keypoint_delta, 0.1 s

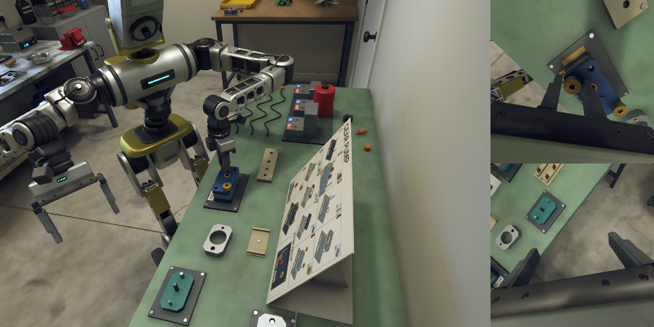R -371 494 414, 29 88 -37, -80 0 -60, 110. L -107 632 749, 0 100 0, 45 0 -90, 32. Base. Camera 1558, -4 65 76, 100 6 0

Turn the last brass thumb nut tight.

R500500500 L500500500495500510505500490
